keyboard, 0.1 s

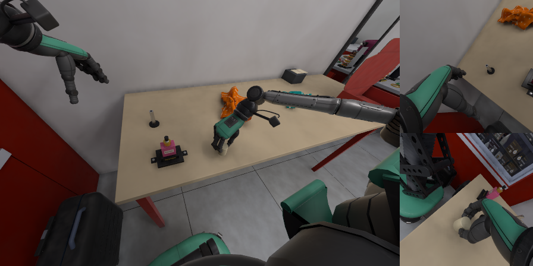R 121 418 330, 0 100 1, -86 0 -51, 26, tips 16 25 124, 24 66 125, 6 66 125, -10 40 64, -21 39 57. L -298 203 352, -1 100 0, -16 0 -99, 96, tips 15 12 123, 21 -106 124, 4 -106 125, -13 -107 122, -28 -104 102. Camera 460, 5 72 69, 100 -6 0

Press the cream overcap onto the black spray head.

R> a6 r10 s1 x15 ring 0 0 -1
